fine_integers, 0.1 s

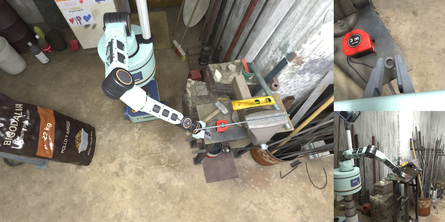R 614 419 919, 25 70 -67, 94 -34 0, 20. Camera 896 146 2013, -40 4 -92, 15 99 -3
61403,41895,91877,-20536,-14401,-9080,1969

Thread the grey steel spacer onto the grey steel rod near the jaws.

61438,41741,92005,-20592,-14139,-9069,50
